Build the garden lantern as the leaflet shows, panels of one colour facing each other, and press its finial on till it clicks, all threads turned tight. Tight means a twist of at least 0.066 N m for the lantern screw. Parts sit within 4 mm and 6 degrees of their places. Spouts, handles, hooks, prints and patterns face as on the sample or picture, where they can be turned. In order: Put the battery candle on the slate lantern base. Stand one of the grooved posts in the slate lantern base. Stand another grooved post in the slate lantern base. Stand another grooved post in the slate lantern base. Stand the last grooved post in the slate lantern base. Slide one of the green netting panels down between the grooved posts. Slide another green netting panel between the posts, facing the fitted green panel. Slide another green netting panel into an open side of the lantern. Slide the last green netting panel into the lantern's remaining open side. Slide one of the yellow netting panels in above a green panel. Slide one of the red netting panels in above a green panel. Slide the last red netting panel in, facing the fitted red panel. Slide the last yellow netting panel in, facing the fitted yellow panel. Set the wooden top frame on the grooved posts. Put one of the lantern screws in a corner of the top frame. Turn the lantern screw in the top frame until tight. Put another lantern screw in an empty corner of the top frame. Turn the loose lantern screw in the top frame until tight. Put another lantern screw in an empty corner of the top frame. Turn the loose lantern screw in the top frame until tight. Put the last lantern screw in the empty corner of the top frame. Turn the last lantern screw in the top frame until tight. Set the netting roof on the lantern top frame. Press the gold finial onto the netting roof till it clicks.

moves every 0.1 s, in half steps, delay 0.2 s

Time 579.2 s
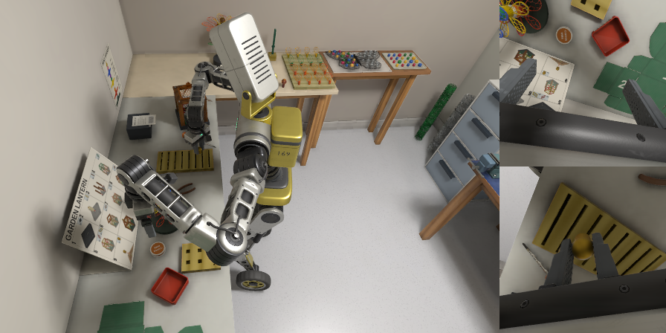C549 R453747496500600499440499420025e462690570 L435695369500600500528500404110e493669337

R479450589 Le498504500
R477452589500502500500
R477452589500502500500
R478452591502502500500
R478456591502502500500
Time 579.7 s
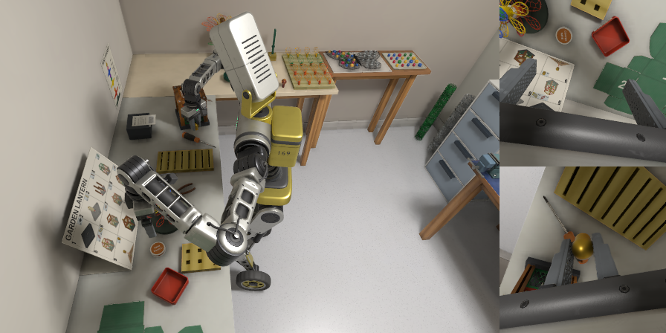C549 R447733520500600499438499421025e481683586 L435695369500600500528500404110e493669337

R478456591
R478456591500502500500
R478456591
R478458593502502500500
R476460594
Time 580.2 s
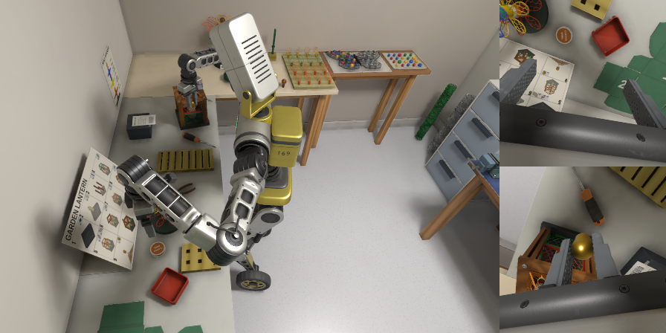C549 R440720547500600499437500422024e495680591 L436695369500600500528500404110e493669337

R476464594502502502500
R478472593500504502500
R479482589
R483500570502502500500
R488516544e506496499
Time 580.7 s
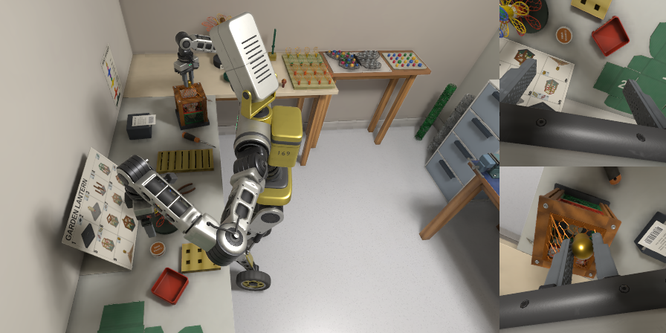C549 R434711572500600499435499424024e500679592 L436695369500600500528500404110e493669337

R494516520
R499504506
hold
hold
R500500498495500495500
